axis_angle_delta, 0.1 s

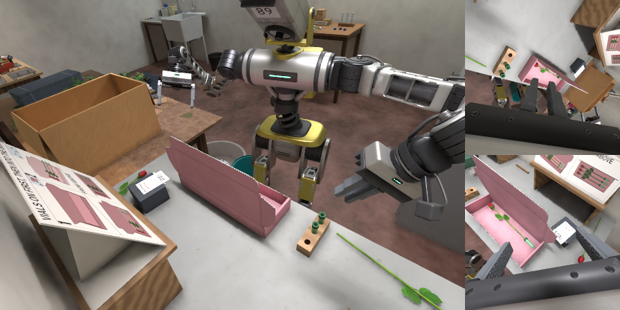R 252 -361 1128, 70 33 -63, 60 -75 28, 110. L 482 283 1142, 2 -60 -80, 22 -78 59, 17. Base. Camera 869 285 1535, -65 -44 -62, -49 87 -11

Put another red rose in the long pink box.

right position: 0.0 -0.1 0.0; rotation: 0.21 -0.93 -0.30 0.1
left position: 0.1 -0.1 0.0; rotation: 0.55 0.73 -0.40 0.1
base: -0.1 0.0 3.2
